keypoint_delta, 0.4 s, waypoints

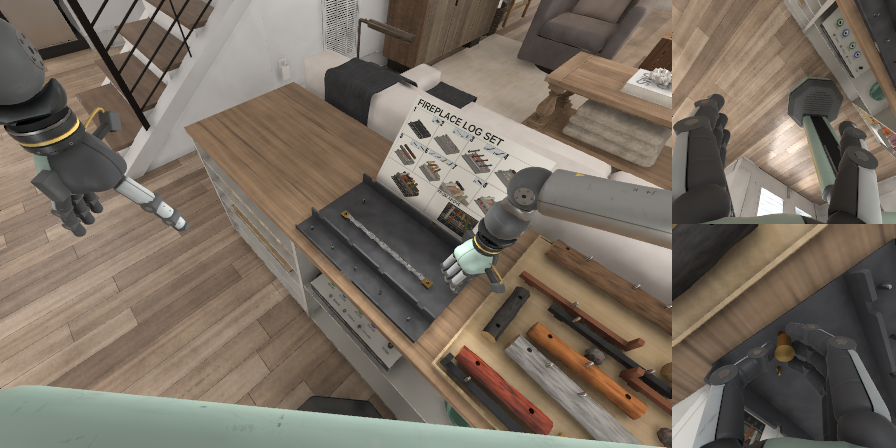R 311 671 331, -8 100 -5, -97 -9 -21, 14, tips 0 -16 145, 23 11 146, 0 15 147, -23 11 146. L -315 349 274, 0 100 0, 100 0 -8, 126, tips 0 76 145, 23 -74 147, 0 -74 147, -23 -74 147. Base. Camera 732, 0 80 60, 100 0 0

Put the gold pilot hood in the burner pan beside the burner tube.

R502503500487498497513500503t500504498i500500500m500494498r500500500 L500500500 B500500500
